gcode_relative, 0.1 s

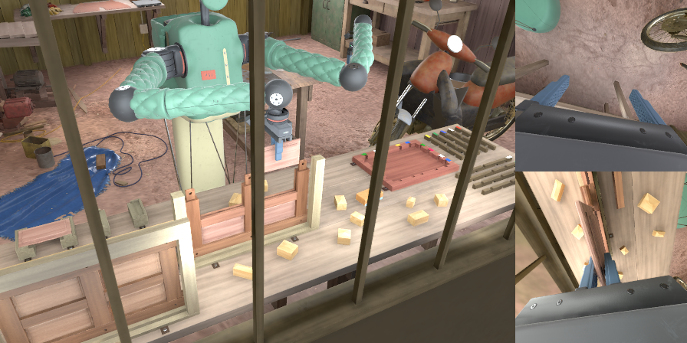R 888 -145 330, 0 0 -100, -100 9 0, 13. L 247 768 282, 0 0 -100, 0 100 0, 110. Base. Camera 1906 -812 1038, -73 43 -54, 51 86 0

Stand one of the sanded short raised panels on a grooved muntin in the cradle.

T1 G91 G1 X-0.1 Y-0.4 Z-2.3 A0.0 B0.0 C0.0 S0.3
